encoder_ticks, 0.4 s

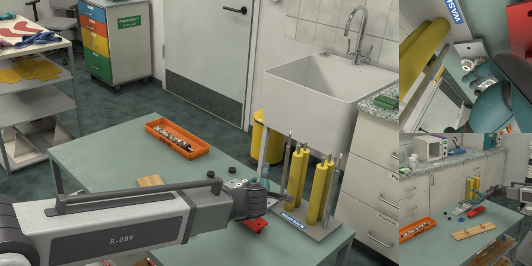R joints -8 76 90 66 -45 104, 738 242 120, 64 75 17, 3 21 -98, 72, tips 15 4 122, 24 91 123, 6 91 123, -9 31 79, -18 32 70. Torso joints 687. Base. Camera 147 -568 818, 37 79 -49, 91 -41 2
1956,2909,90,2803,1541,3230,72,15,4,122,24,91,123,6,91,123,-9,31,79,-18,32,70,687,0,0,2048

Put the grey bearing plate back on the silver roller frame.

1931,2932,103,2657,1533,3054,72,15,4,122,24,91,122,6,91,123,-9,31,78,-17,32,70,687,0,0,2048
